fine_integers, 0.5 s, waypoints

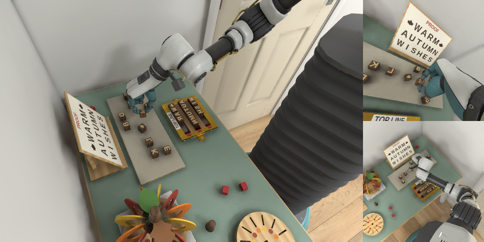R 427 -468 71, 1 0 -100, 85 -53 1, 6, tips 15 31 124, 16 61 125, 6 44 69, -10 40 61, -21 40 55. Base. Camera 707 -90 597, -50 -38 -78, -68 73 8
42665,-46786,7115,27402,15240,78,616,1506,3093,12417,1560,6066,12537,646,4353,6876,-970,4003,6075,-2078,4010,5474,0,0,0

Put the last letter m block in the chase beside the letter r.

35531,-37549,6964,25877,17746,96,0,1609,4296,12112,1736,4904,12178,654,4363,6345,-967,4092,5677,-2125,4109,5104,8,9,2
